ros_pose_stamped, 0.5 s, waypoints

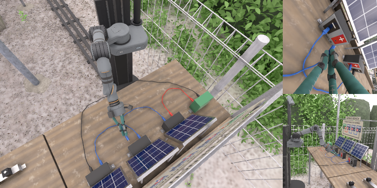R 696 -173 63, 78 5 -62, 58 32 75, 9. Base. Camera 964 -211 1093, -43 20 -88, 34 94 4
pose: {position: {x: 0.6962, y: -0.1726, z: 0.0625}, orientation: {x: 0.517, y: 0.739, z: 0.269, w: 0.339}}
gripper: {position: 0.0086}
base: {forward: 0.0000, left: 0.0000, turn_left: 0.000}

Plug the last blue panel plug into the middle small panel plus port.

pose: {position: {x: 0.6997, y: -0.1713, z: 0.0541}, orientation: {x: 0.509, y: 0.742, z: 0.270, w: 0.342}}
gripper: {position: 0.0000}
base: {forward: 0.0001, left: 0.0000, turn_left: 0.000}
